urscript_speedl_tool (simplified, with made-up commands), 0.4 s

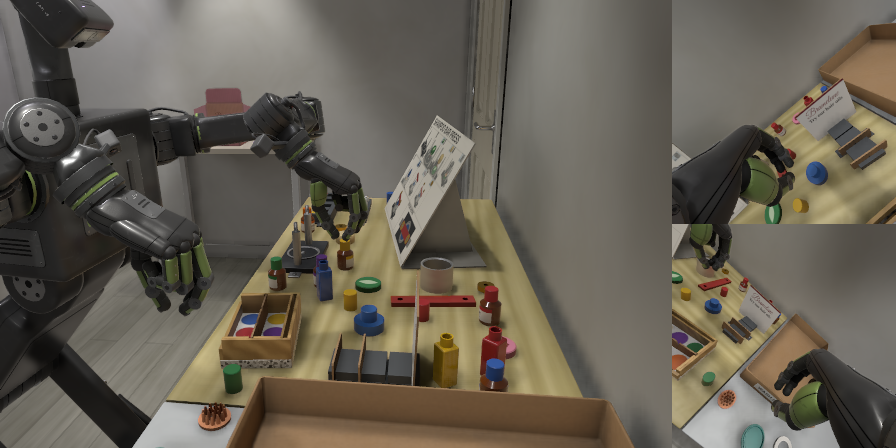R -195 275 537, 0 100 1, 100 0 -2, 12, tips 15 33 125, 23 60 125, 6 60 126, -10 40 66, -21 39 60. L -2 300 819, 6 100 0, -98 6 19, 5, tips 16 -38 122, 23 -58 124, 6 -59 124, -10 -40 65, -21 -39 58. Base. Camera 1306, -1 33 94, 100 3 0

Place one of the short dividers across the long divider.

right: speedl(in_tool([-0.012, -0.003, 0.011, 0.01, 0.00, -0.01]), a=5)
right: rq_move(223)
right: set_thumb([0.000, 0.000, 0.000])
right: set_index([0.000, 0.000, 0.000])
right: set_middle([0.000, 0.000, 0.000])
right: set_ring([0.000, 0.000, 0.000])
right: set_little([0.000, 0.000, 0.000])
left: speedl(in_tool([0.113, -0.009, 0.082, 0.04, 0.01, -0.06]), a=5)
left: rq_move(218)
left: set_thumb([0.000, 0.000, 0.000])
left: set_index([0.000, 0.000, 0.000])
left: set_middle([0.000, 0.000, 0.000])
left: set_ring([0.000, 0.000, 0.000])
left: set_little([0.000, 0.000, 0.000])
set_base([0.000, 0.000, 0.000])
